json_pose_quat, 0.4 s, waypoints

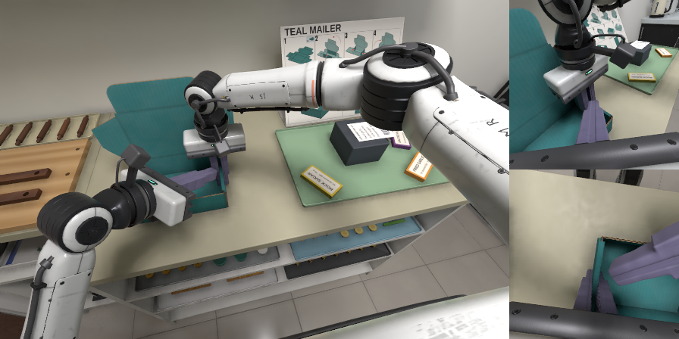R 524 -7 863, 0 -1 -100, 0 100 -1, 8. L 473 18 952, 60 -61 -53, -69 -72 4, 0. Base. Head -12 50. Camera 146 -16 1345, 63 -13 -77, -21 -98 0
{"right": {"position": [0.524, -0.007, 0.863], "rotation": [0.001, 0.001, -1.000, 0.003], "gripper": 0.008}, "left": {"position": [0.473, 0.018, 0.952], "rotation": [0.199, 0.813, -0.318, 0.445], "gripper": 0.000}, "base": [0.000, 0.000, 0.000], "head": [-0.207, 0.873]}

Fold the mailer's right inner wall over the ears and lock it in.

{"right": {"rotation": [0.001, 0.001, -1.000, 0.002], "gripper": 0.006}, "left": {"position": [0.474, -0.002, 0.940], "rotation": [0.191, 0.817, -0.281, 0.465]}, "head": [-0.205, 0.872]}
